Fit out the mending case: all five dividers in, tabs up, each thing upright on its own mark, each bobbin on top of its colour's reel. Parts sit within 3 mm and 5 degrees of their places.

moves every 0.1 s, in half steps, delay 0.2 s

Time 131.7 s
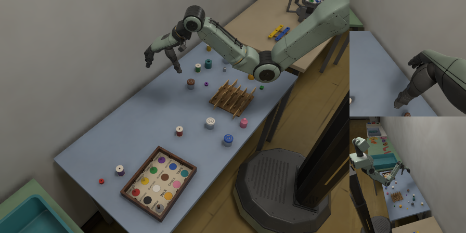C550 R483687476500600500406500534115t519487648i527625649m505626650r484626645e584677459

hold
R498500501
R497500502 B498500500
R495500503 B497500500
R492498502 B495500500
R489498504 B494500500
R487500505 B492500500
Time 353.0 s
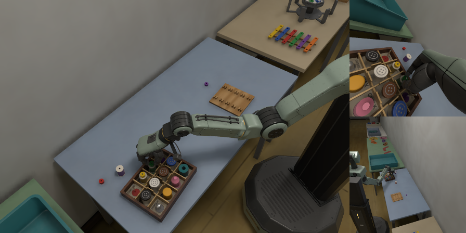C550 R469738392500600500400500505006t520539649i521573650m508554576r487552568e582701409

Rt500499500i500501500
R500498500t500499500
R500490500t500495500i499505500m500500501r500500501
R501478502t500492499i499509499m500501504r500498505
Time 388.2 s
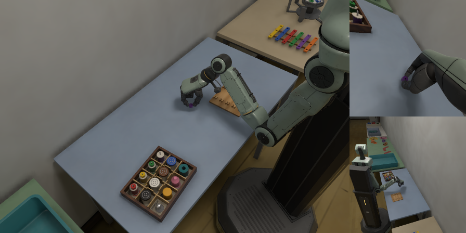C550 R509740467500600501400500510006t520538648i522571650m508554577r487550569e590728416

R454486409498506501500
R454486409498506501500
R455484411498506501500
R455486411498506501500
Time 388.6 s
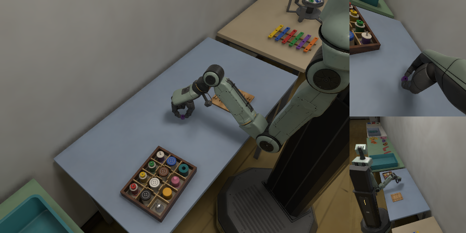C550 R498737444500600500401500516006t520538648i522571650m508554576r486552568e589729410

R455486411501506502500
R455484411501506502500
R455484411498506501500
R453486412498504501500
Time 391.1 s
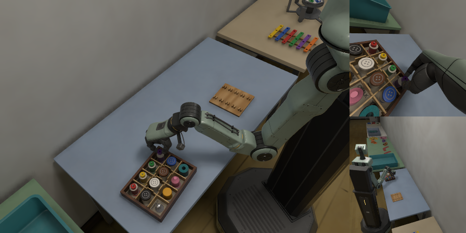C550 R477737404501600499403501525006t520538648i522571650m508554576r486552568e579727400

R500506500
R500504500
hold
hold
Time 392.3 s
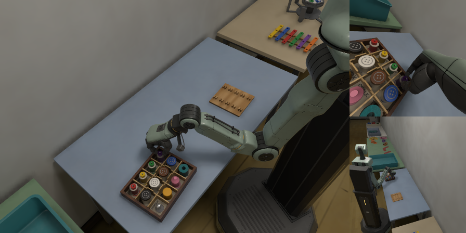C550 R477738404501600499403501525009t520536648i522573651m508554576r486552568e580727400

R501468502t499490500i498511499m500497505r500499506
R500464509t500489500i498512499m500499509r500499506
R501460534t500490500i499510500m500500507r500499506
R501462559t500494500m500501507r501499505
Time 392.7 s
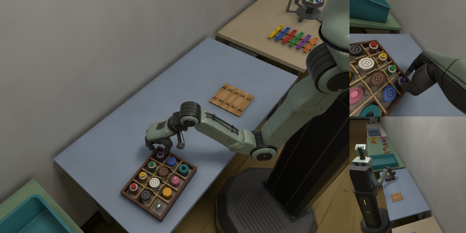C550 R477732405501600499403501525022t519527648i520584650m508551582r486551573e576726401

R501472572503500501500t500498500m500500505r501498505
R502484574
R502490558r500499502
R502494537
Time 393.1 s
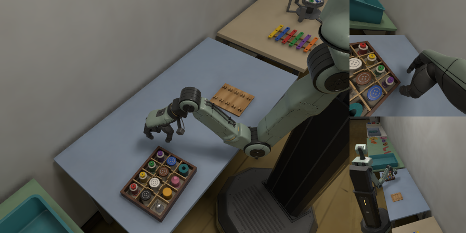C550 R477726419500600500403500525031t519521648i520590650m508552589r487549579e572724405

R501496518
hold
hold
hold
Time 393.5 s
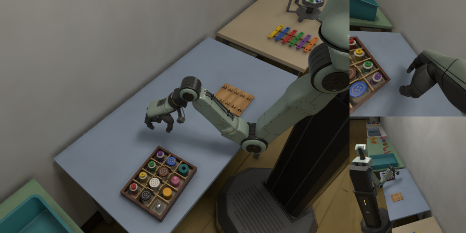C550 R478725425500600500403500525031t520522648i520590650m508552589r487548579e571724408

hold
hold
hold
R500500500
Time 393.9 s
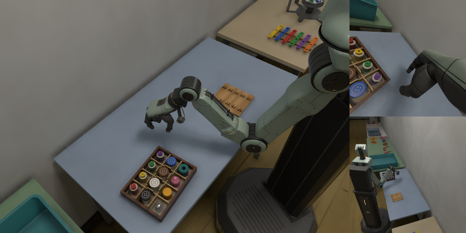C550 R478725425500600500403500525031t520522648i520590650m508552589r487548579e571724407

hold
hold
hold
hold
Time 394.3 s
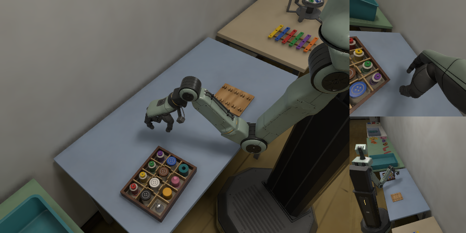C550 R477725425500600500403500525031t520522648i520590650m508552589r487548579e571724407

done
